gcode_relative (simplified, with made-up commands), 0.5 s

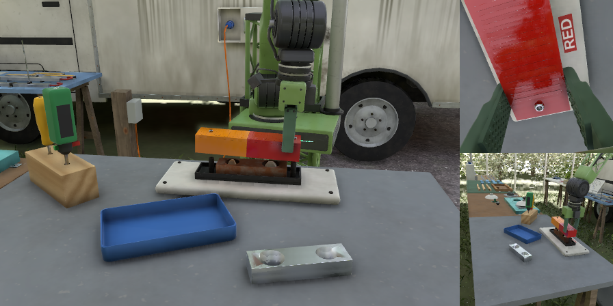R 659 172 97, 1 -4 -100, -98 -17 0, 53. Base. Camera 1455 323 383, -88 -31 -35, -33 94 -1

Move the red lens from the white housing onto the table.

G91 G1 X0.5 Y0.0 Z14.0 A0.0 B0.0 C0.0 S43.6
